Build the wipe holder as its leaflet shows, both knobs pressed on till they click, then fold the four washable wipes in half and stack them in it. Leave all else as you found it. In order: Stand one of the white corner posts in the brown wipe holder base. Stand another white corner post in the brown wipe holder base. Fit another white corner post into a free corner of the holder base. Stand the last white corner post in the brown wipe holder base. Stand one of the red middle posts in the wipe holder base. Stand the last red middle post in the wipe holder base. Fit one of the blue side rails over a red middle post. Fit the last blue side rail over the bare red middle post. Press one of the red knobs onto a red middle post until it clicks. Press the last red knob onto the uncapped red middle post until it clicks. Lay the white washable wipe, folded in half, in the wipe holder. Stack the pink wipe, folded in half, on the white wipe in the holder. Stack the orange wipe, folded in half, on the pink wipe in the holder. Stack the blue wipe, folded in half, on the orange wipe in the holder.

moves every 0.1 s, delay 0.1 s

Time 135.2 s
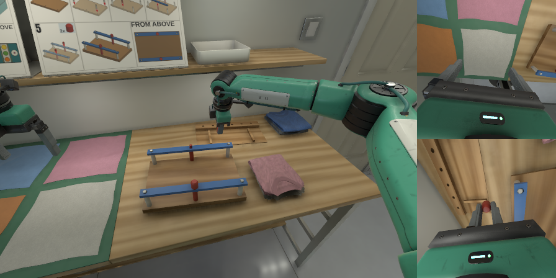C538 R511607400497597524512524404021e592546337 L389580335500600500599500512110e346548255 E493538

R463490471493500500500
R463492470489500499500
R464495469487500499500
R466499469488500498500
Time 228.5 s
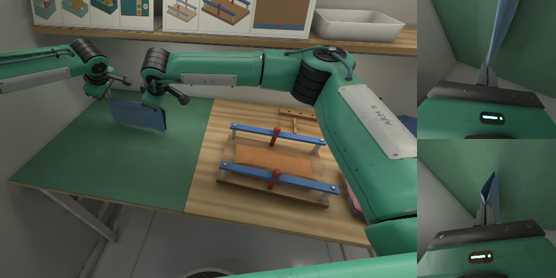C546 R454598385470586542473534410002e559546344 L405596399470586542472534410002e369539299 E494546

hold
hold
hold
hold
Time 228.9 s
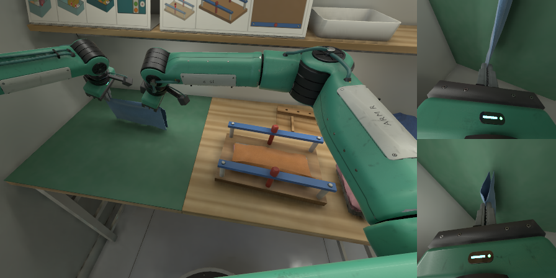C547 R454599384470586541473534410002e562546340 L405598399471586541473533410002e372539297 E494546

hold
hold
hold
hold
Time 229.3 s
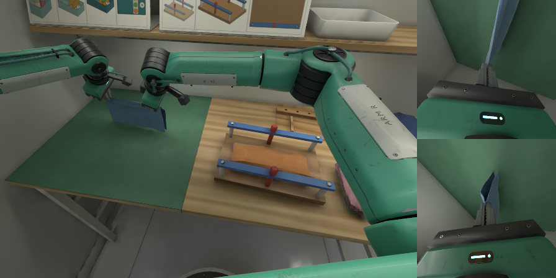C546 R454599384470586541473534410002e561546341 L405597399471586541472534410002e371539297 E494546

hold
hold
hold
hold
